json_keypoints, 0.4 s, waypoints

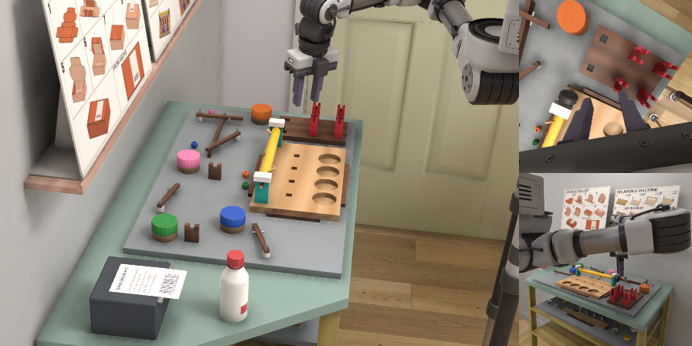R 634 -25 126, 7 -6 -100, -65 -76 0, 37. Base. Camera 226 1707 953, 24 -83 -50, -95 -31 4
{"arm": {"points": [624.7, -18.0, 245.9, 652.3, -3.6, 126.5, 615.0, -47.3, 126.5]}, "base": [0.0, 0.0, 0.000]}

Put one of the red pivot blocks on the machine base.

{"arm": {"points": [596.0, -72.5, 241.9, 608.6, -46.8, 121.9, 593.8, -102.4, 122.3]}}
